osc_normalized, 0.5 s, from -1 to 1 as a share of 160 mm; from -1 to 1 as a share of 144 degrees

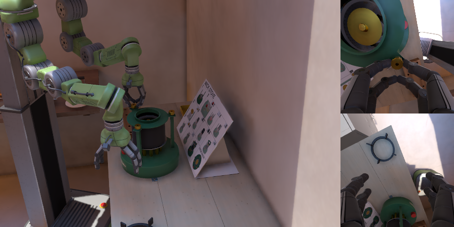R 550 -481 249, 0 0 -100, -100 -5 0, 119, tips 19 -67 146, 18 68 147, -18 67 147, -18 -68 147. L 448 -29 245, -1 0 -100, -99 -11 1, 18, tips 19 17 146, 18 -18 146, -18 -5 142, -18 6 142. Base. Camera 1011 -1473 1034, -23 84 -48, 97 25 -2

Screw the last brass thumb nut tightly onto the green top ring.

[0.000, 0.000, 0.000, 0.000, 0.000, 0.000, -0.89, 0.000, 0.000, 0.000, 0.000, 0.000, 0.000, 0.000, 0.000, 0.000, 0.000, 0.000, 0.000, 0.095, -0.051, -0.001, 0.001, -0.001, -0.413, 0.94, 0.000, 0.000, 0.000, 0.000, 0.000, 0.000, 0.000, 0.000, 0.000, 0.000, 0.000, 0.000, 0.000, 0.000, 0.000]
